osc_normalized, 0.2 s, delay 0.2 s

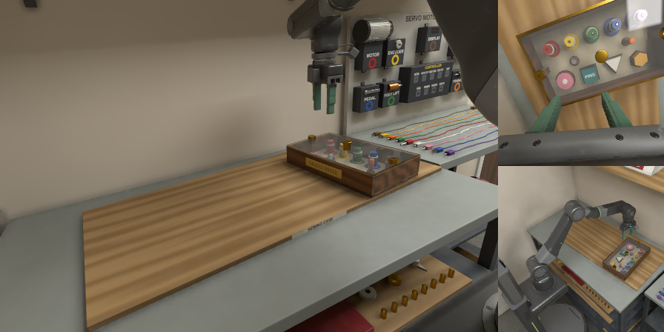R 698 -201 201, 0 1 -100, -99 13 0, 60. Base. Camera 27 353 381, 85 -37 -38, -44 -90 -9

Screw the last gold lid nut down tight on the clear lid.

done
